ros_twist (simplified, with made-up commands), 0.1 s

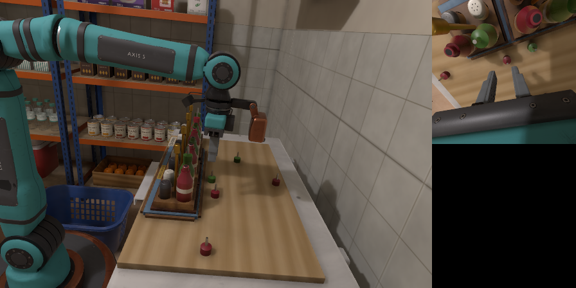R 601 12 154, -1 0 -100, 9 100 0, 29. Camera 603 -657 472, 0 92 -39, 99 4 9

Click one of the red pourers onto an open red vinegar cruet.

twist: {linear: {x: 0.016, y: 0.004, z: -0.152}, angular: {x: -0.01, y: 0.00, z: -0.17}}
gripper: {position: 0.029}
